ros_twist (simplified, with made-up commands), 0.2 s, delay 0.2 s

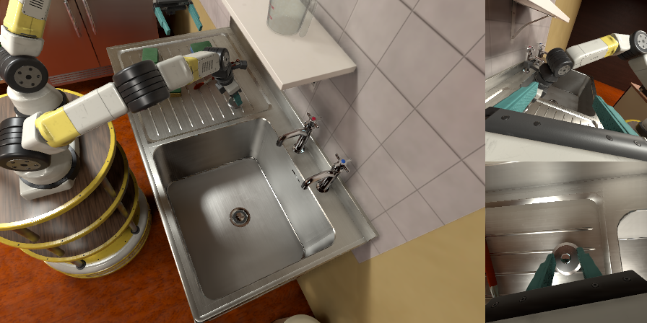R 783 -16 308, 40 7 -92, 19 -98 1, 44. L 622 136 553, 10 -96 -27, -98 -14 11, 110. Camera 388 -765 1201, 29 44 -85, 92 -38 12

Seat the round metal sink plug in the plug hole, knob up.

right_twist: {linear: {x: 0.000, y: 0.000, z: 0.000}, angular: {x: -0.01, y: 0.01, z: 0.00}}
right_gripper: {position: 0.004}
left_twist: {linear: {x: -0.002, y: -0.003, z: 0.002}, angular: {x: 0.00, y: 0.00, z: 0.00}}
left_gripper: {position: 0.076}
